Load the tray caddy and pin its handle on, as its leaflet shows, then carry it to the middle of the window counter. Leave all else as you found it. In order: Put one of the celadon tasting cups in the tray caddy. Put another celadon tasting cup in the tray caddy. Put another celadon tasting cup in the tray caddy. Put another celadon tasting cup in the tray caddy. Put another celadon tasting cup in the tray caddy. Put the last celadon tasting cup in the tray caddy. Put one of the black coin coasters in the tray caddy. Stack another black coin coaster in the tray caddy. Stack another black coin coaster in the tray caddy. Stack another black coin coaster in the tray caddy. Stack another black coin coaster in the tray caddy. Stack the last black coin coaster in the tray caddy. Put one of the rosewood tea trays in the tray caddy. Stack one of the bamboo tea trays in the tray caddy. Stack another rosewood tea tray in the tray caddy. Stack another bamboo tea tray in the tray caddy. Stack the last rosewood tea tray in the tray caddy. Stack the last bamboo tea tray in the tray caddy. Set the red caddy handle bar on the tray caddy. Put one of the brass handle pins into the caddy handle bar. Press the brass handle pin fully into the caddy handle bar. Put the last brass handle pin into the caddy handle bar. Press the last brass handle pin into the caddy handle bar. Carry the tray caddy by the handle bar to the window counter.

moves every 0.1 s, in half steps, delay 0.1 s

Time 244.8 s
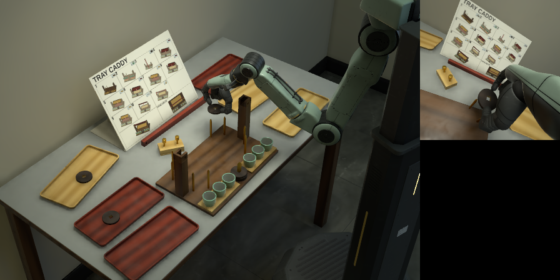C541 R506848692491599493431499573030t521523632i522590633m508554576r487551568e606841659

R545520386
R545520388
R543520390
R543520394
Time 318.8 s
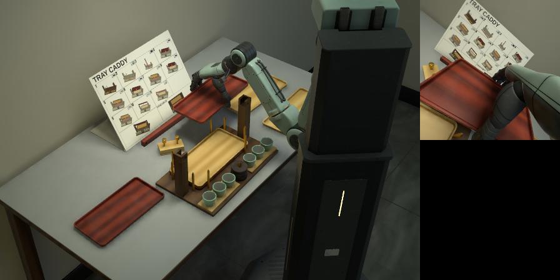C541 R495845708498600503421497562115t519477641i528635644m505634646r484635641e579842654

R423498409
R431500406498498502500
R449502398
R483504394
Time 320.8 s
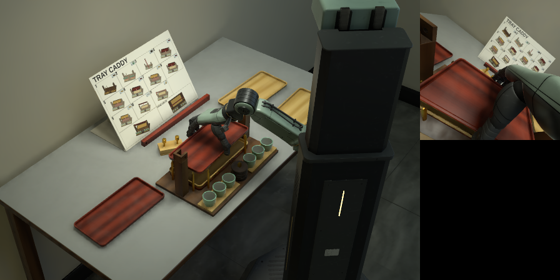C541 R498858660495600500420496559115t519477641i528635644m505634645r484635641e603843642

R502546500
R502548500
R502538500
R500522500
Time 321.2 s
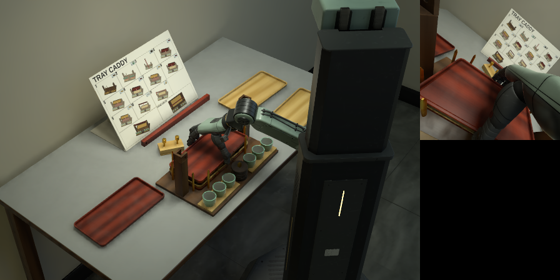C541 R498868660495600500420496560115t519477641i528635644m505634645r484635641e608843642

R500510500
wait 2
Rt499510503i500492503m500496501r500498501
Rt500499500i500499500m500499500r500499500
Ri500501500m500501500r500501500
R500500500t500499499i500500499m500501499r500501499
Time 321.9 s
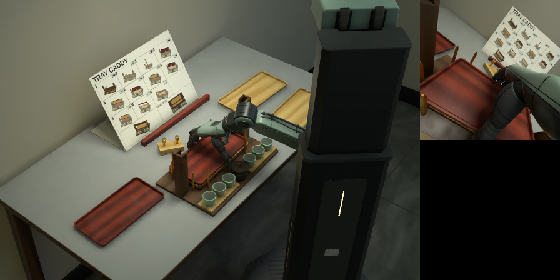C541 R498869660495600500420496559115t519475641i528636643m505635645r484636640e609843642

Rt498500499i500500499m500501499
Rt499499499i500501499m500501499r500501499
Rt503495497i500505497m500505496r500505496
Rt500494497i500507495m500506495r500506495
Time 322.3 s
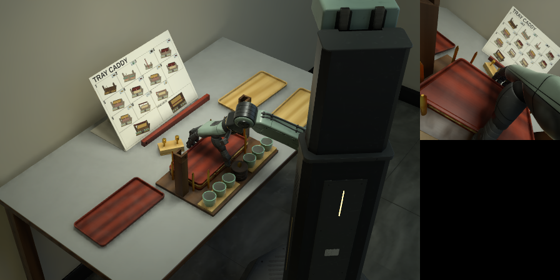C541 R498869660495600500420496560115t519473640i528638642m505637643r484638639e609843642

Rt498496497i500504497r500505496
Rt498500499m500502498
R500480500t500502500i500499500
R500442500t501502501
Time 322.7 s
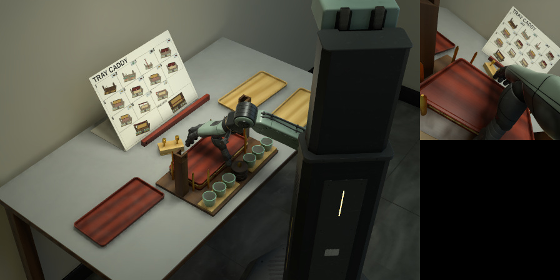C541 R498868660495600500420496560115t519470637i528642639m505642639r484642635e608843642

R500418520t501496498i500503497m500504497r500504497
R500414552500502500500
R499432580
R499460596500502498500
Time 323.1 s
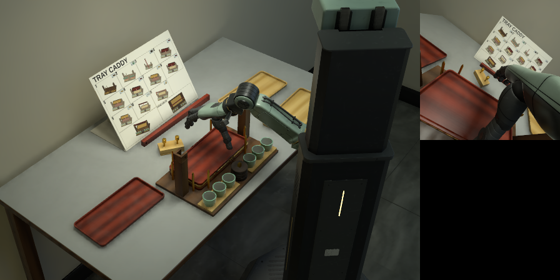C541 R498850670494600500420496560115t519467636i528645636m505646636r484646632e598844642

R501480604
R503488608502504498500
R503488612
R511494616
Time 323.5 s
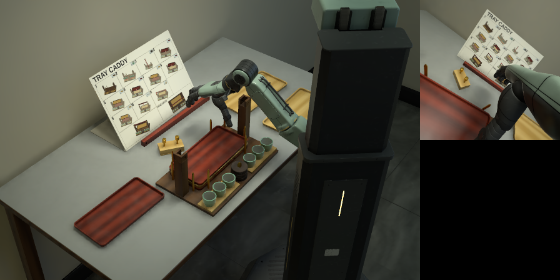C541 R499847694496600500421497561115t518467636i528645636m505646636r484646632e588843647

R525500618502504500500
R539508616
R551516610504504498500
R563524602504504498500
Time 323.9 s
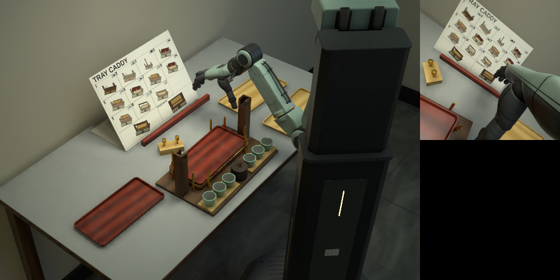C541 R507849720496600500422497563115t518467636i528645636m505646636r484646632e584842655

R571530596
R575534593502504498500
R575534591
R575536591502504498500
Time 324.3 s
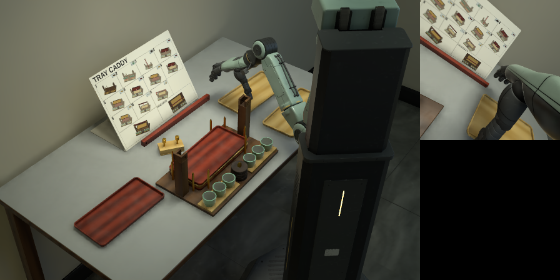C541 R524856742497600500423497564115t518467636i528645636m505646636r484646632e587842660

R575536591
R573532587502504498500
R565530576
R544532552
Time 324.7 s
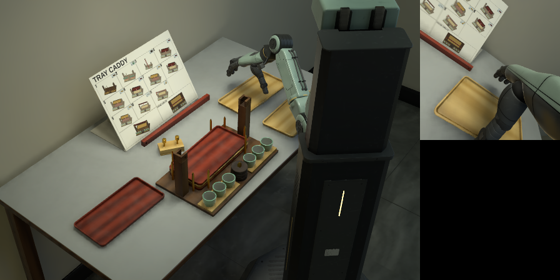C541 R540863761497600501425498566115t518467636i528645636m505646636r484646632e589840668

R522534526
R506520508
R500506500
hold
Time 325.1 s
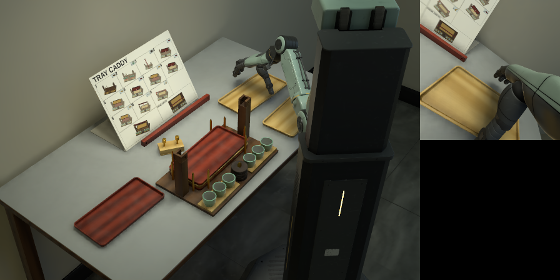C541 R543868764498600501425498566115t518467636i528645636m505646636r484646632e590840669

hold
R498528500502502500500
R496554500
R498554500
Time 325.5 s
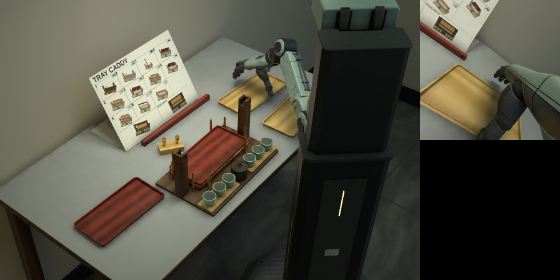C541 R543874765498600502426497567115t518467636i528645636m505646636r484646632e590841667

R500538500
R500520500
hold
hold
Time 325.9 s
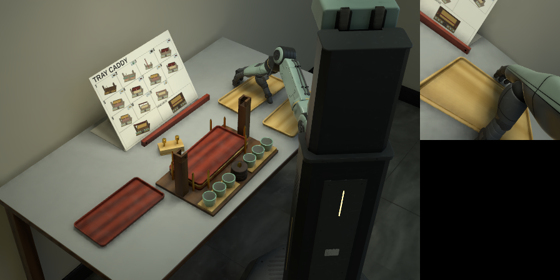C541 R542879765498600502425497567115t518467636i528645636m505646636r484646632e590841666

Rt501502501i500498502m500498502r500498502
Rt501505503i500495504m500494504r500494504
Rt501509505i500491507m500491507r500491507
Rt500511506i500489507m500490507r500489508
Rt500508505i500489507m500489507r500489507
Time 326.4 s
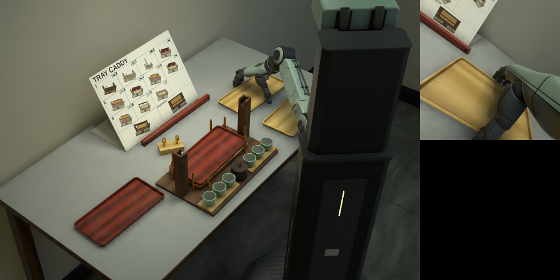C541 R542879765498600502425497567115t519473639i528639641m505639642r484640637e590841665

Rt500497499i500497502m500489507r500489507
Rt500500499i499496501m500499499r500498501
Rt500510503i499493502m500500498r500497501
R502504498t500520507i499490503m500499497r500502498
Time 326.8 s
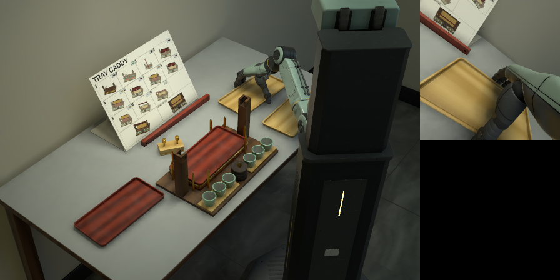C541 R542879765498600503425497567115t520472639i527634644m505633646r483633643e590841665

Ri500491503r500497501
Rt500520506i500485506m500492503
Rr501496501
hold
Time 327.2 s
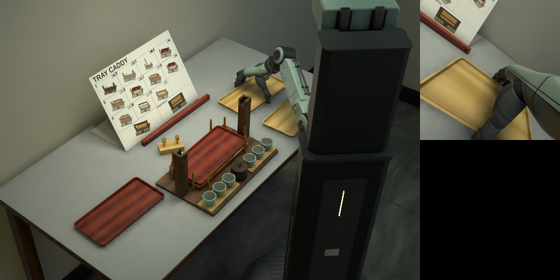C541 R543879765498600502425497566115t520476641i527635644m505634645r483634642e590841666

R500500500t499519505
R498482498
R494460492
R480442474
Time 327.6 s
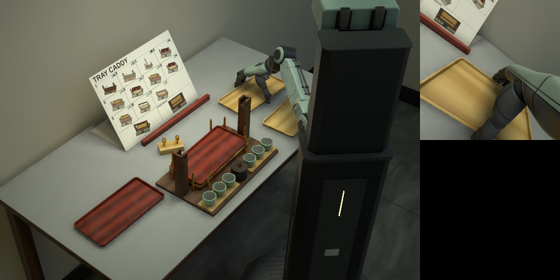C541 R542876764498600502425497567115t520477642i527635644m505634646r484634641e590841666

R466436454
R454430440500498498500
R448426432
R445428426498498500500
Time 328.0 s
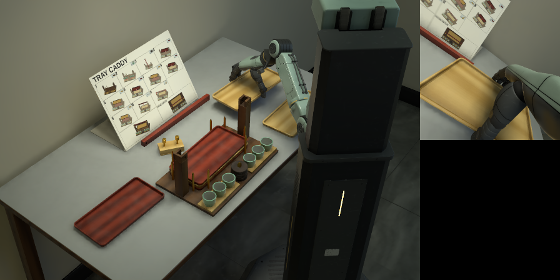C541 R534861753498600503425497566115t520477642i527635644m505634646r484634641e588842662

R441436422t497519505i500484505r500497501
R435446418498498500500
R431456416498496500500
R427468413
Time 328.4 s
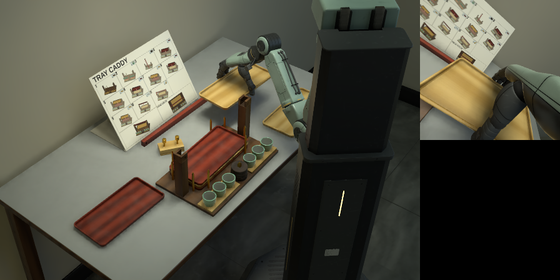C541 R520848735499600503424497565115t520477642i527635644m505634646r484634641e585842659

R423482411
R423492411500496502500
R423496411
R423498411
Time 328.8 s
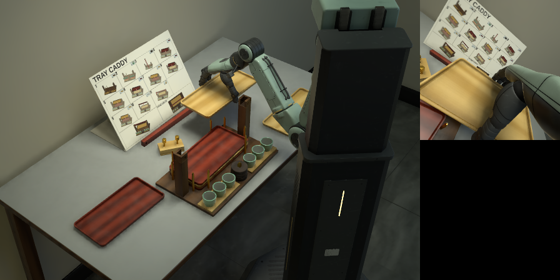C541 R503845716498600503423497564115t520477642i527635644m505634646r484634641e581842654

R423498413498498500500
R423500413498496500500
R427500409
R445500402498496502500
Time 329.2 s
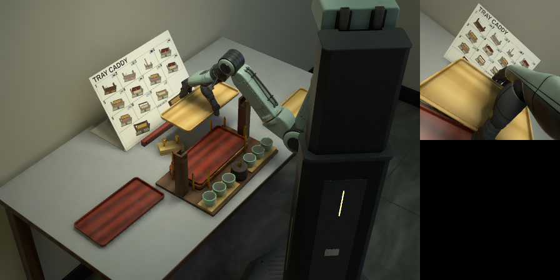C541 R486845696499600503422497563115t519477642i527635644m505634646r484634641e574841651

R471502396
R515508400
R555510408498496502500
R577512421
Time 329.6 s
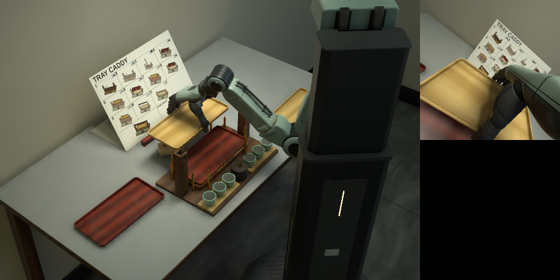C541 R483846673498600503421497562115t520477642i527635644m505634646r484634641e581843645

R580512433
R558518454498498498500
R532520474
R514514490
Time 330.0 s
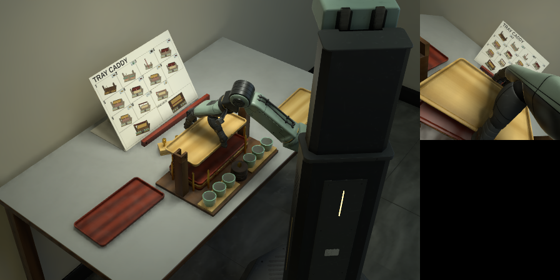C541 R498850660497600503420496560115t519477642i527635644m505634646r484634641e597844642

hold
hold
hold
R500510502498498502500t497520505i501485505
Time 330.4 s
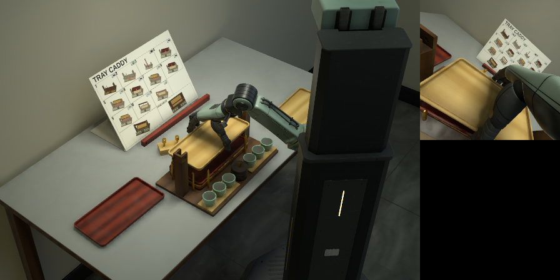C541 R499851660498600502420497560115t519477642i527635644m505634646r484634641e597844642

R500520502498496504500
R500526502
R502530500
R500540500
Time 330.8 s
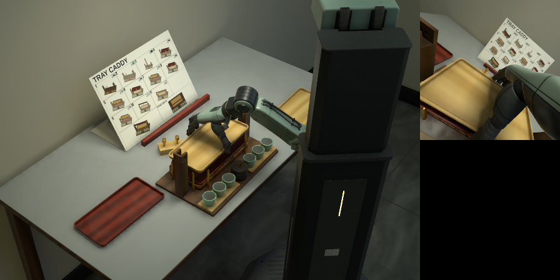C541 R499856660496600501419497559115t519477642i528635644m505634646r484635641e602844642

R500550500
R500542500
R502526500
R502512500
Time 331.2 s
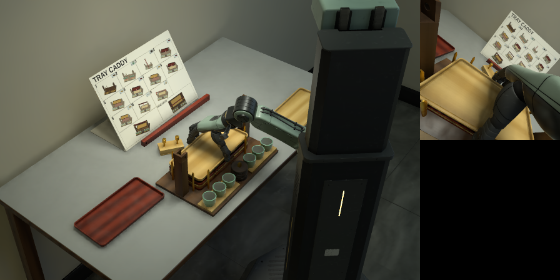C541 R499865660496600501419497559115t519477642i528635644m505634646r484635641e607843642

Rt499520505m500493501r499496501
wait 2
R500500500t501511504i500492503m500496501r500498501
Rt499500500i500499500m500500501r501500500
Rt500499500i500501500m500501500r500501500
Rt500499499m500501499r500501499
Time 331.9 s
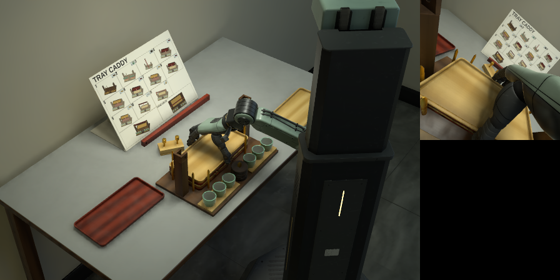C541 R499866660496600501419496559115t519475641i528637643m506636646r484636641e608843642

Rt498500499i500500499r500501499
Rt497499499i500500499m500501498r500501499
Rt507495497i500505496m500505496r500505496
Rt503493496i500507494m500508494r500506495
Rt499495496i499505496m500505496
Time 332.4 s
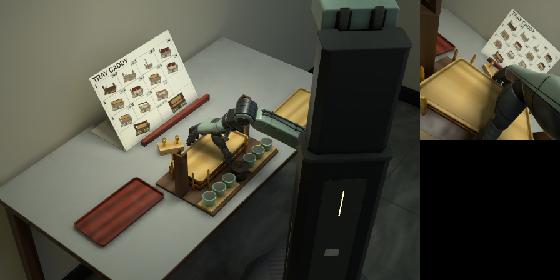C541 R499866660496600501419496559115t521472639i528640641m506639642r484639638e608843642

Rt496500499i499501498
R500486500m500499500
R500460500i500498501
R496442504500498500500t501500500
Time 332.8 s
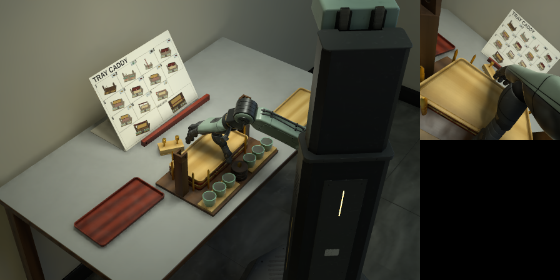C541 R499864660496600501419496559115t519470637i527642638m505642639r484643635e606843642

R492438510500496500500
R482440524500490498500t500495498i500504497m500504497r500504497
R468442544500482496500t500495498
R452446562500476496500
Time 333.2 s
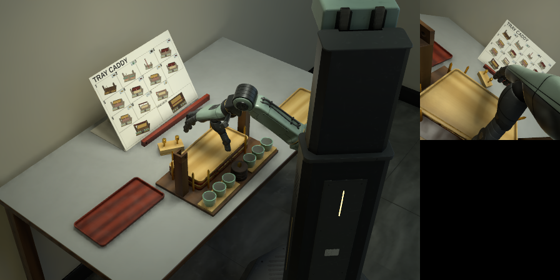C541 R496850664496600501416497554115t519468637i527643637m505644638r484645634e593844643

R441450574500472494500
R448458570500472496500
R462468552500480498500
R480482530502488498500
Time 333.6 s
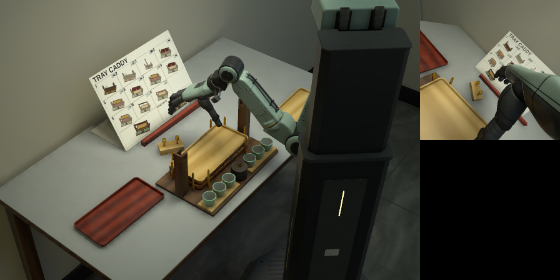C541 R484840679500600500406500535115t519466635i527645636m505646636r484647632e572841652

R494492512502496500500
hold
hold
hold
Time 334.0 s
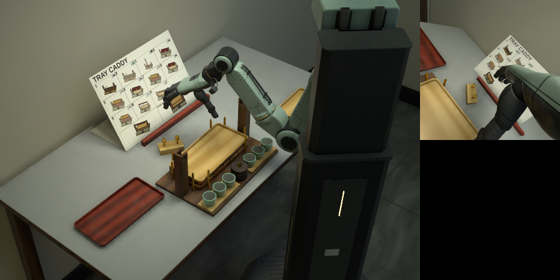C541 R483838681500600500405500532115t519466635i527645636m505646636r484647632e570840653

hold
R500500498
hold
R498500498
hold
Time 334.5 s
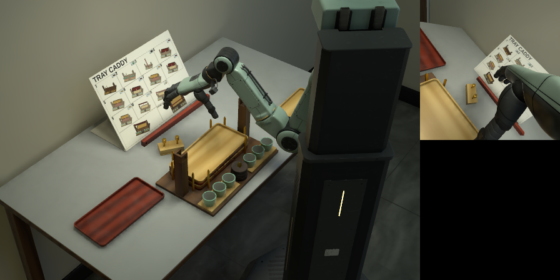C541 R483838681500600500405500532115t519466635i527645636m505646636r484647632e571840653

hold
hold
B497500501
B491500504
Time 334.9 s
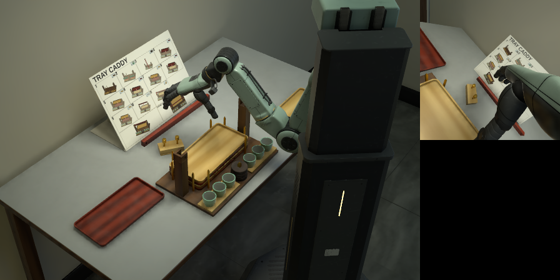C541 R482839680500600500405500532115t519466635i527645636m505646636r484647632e570840652

B481500507
B471500507
B463500505
B456501508
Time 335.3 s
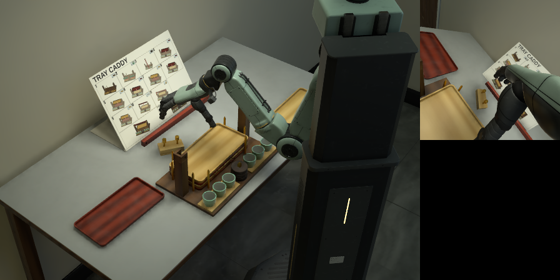C541 R480839662500600500404500526115t519466635i527645636m505646636r484647632e570840639

B450501512
B446501517
B443501520
B442501522
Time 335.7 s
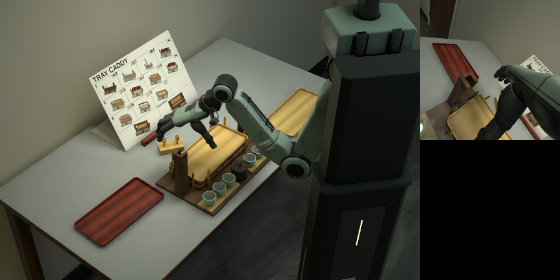C541 R481839631500600500402500520115t519466635i527645636m505646636r484647632e572840613

B443501524
B446501525
B449501525
R500500500 B454501523
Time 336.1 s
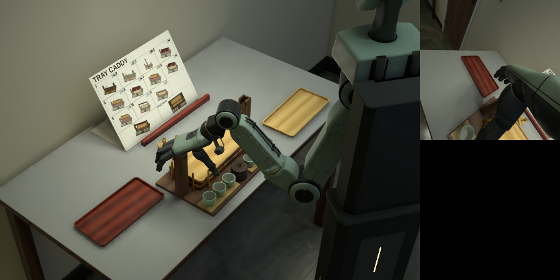C541 R483838598500600501401500513115t519466635i527645636m505646636r484647632e575840587

B461501521
B470501517
R500500506 B479501513
B489501508
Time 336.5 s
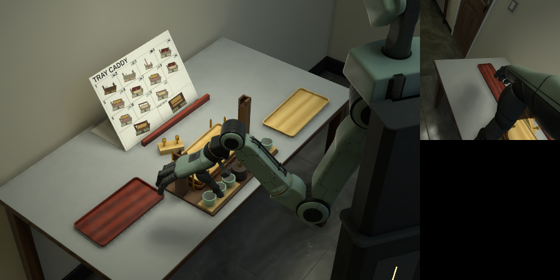C541 R486838578500600501400500509115t519466635i527645636m505646636r484647632e578840572

hold
hold
hold
hold
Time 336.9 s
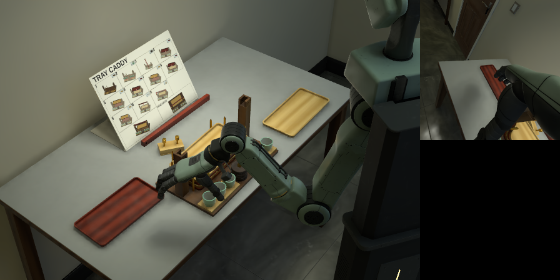C541 R486838577500600500400500508115t519466635i527645636m505646636r484647632e578840571

hold
R472512512500508500500 B500500500
R440526526500518500500
R420536531500524502500
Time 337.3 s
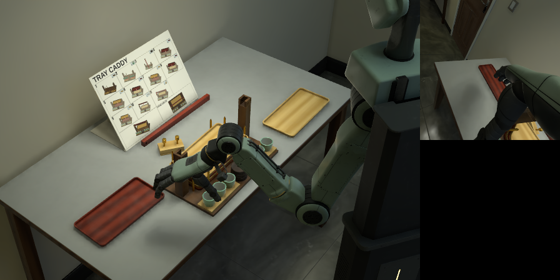C541 R480841580501600500401501515115t519466635i527645636m505646636r484647632e575839571

R408540535502526502500
R404540537502528502500
R404540537502528504500
R404542539502528504500
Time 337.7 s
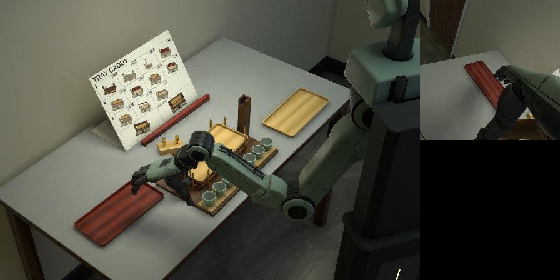C541 R458850588501600500406500535115t519466635i527645636m505646636r484647632e563834573

R404542539502528504500
R410538537502528506500
R414536535502526506500
R422534531502524504500
